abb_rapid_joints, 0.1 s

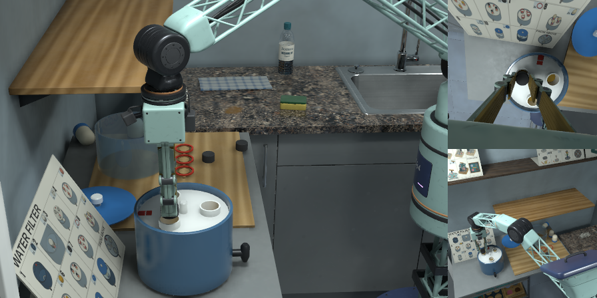R joints -31 54 58 0 69 31, 887 513 210, -1 -1 -100, 0 -100 1, 37. Torso joints 216. Camera 837 1749 946, -5 -89 -45, -100 5 0
MoveAbsJ [-30.9,53.7,58.3,-0.1,68.8,31.1], vmax, fine, tool0;
g_MoveTo 37.4;
Set_torso [216.2];

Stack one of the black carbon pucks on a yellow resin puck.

MoveAbsJ [-30.8,53.6,58.8,0.2,67.9,30.9], vmax, fine, tool0;
g_MoveTo 22.7;
